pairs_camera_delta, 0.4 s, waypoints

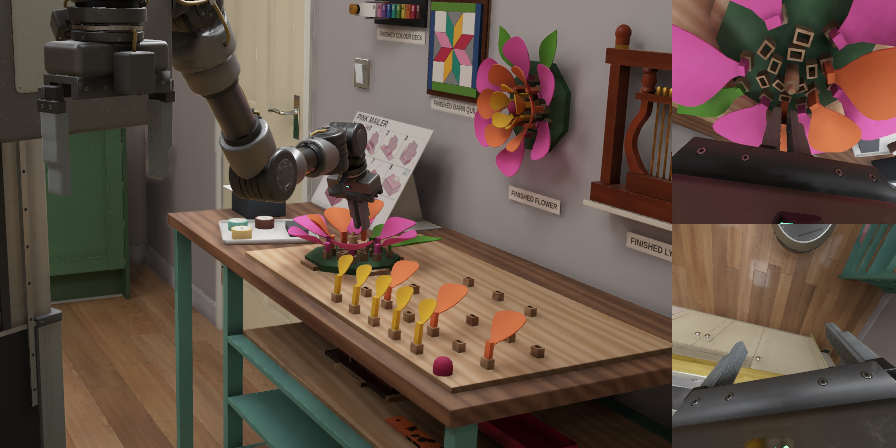R -210 -48 922, -2 97 23, 59 -17 79, 110. L 57 -2 2170, 18 84 51, -83 -15 53, 10. Base. Camera 1432, 2 -97 -23

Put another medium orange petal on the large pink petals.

R: position x=+0 y=+0 z=+0 | L: position x=-1 y=+21 z=+5 rotation rx=+2.2 ry=+0.4 rz=-1.5 grip=+1
